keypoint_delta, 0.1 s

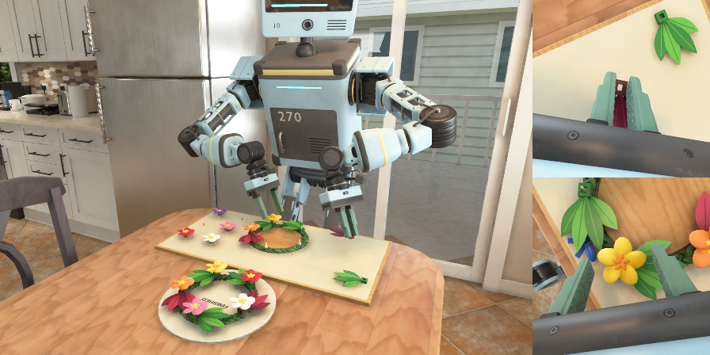R 16 463 1121, 33 90 -29, -68 2 -73, 64. L 229 443 923, 23 88 -42, -89 1 -45, 14. Base. Camera 1264, 0 29 96, 100 1 0

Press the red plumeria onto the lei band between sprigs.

R467483497504498490488498494 L491499517474502500471502482 B500500500
